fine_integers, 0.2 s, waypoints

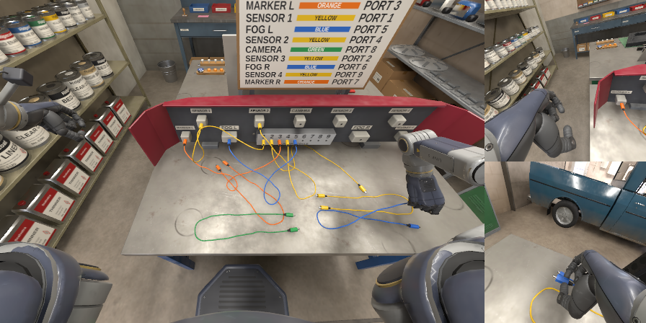R 350 -616 881, 0 -37 -93, -100 0 0, 2, tips 18 34 106, 18 57 109, 7 45 63, -10 42 56, -22 42 51. L 473 446 1104, 19 -32 -93, -87 -50 0, 15, tips 18 -26 106, 17 -69 107, 6 -44 74, -10 -41 66, -22 -40 59. Base. Head 0 52. Camera 108 0 1434, 61 0 -79, 0 -100 0
35048,-61627,88126,20072,-20143,3889,199,1776,3431,10636,1839,5744,10859,652,4517,6254,-1005,4208,5604,-2200,4217,5085,47285,44558,110408,25198,-14552,4912,1521,1762,-2584,10604,1730,-6858,10749,629,-4352,7430,-992,-4059,6614,-2159,-3955,5928,0,0,0,-18,9081

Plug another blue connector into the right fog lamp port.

35901,-61350,88466,20837,-19529,4116,0,1966,5367,9394,2239,3739,9487,655,4435,6310,-1050,4158,5667,-2164,4218,5070,47293,44555,110403,25192,-14550,4931,1516,1756,-2580,10604,1718,-6926,10756,629,-4354,7441,-1003,-4066,6551,-2117,-3958,5910,3,3,6,-47,9073
